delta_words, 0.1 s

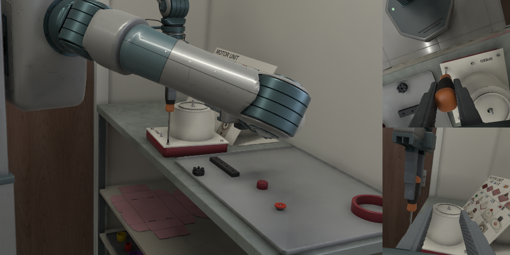R 95 356 1478, -42 5 91, 91 0 42, 50. L -42 358 1548, 1 100 0, -25 0 97, 29. Base. Camera 554, 2 28 96, 100 -5 0

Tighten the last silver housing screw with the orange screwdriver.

R right 0 L down 4 near 1 cw 37 close 10 B500500500
